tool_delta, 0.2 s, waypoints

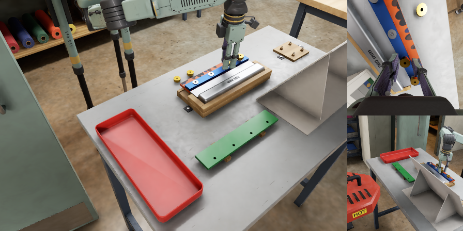R 176 530 761, 0 100 0, -22 0 98, 33. Base. Camera 603, -1 73 69, 100 1 0

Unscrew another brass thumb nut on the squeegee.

R500500499500500558500 B500500500
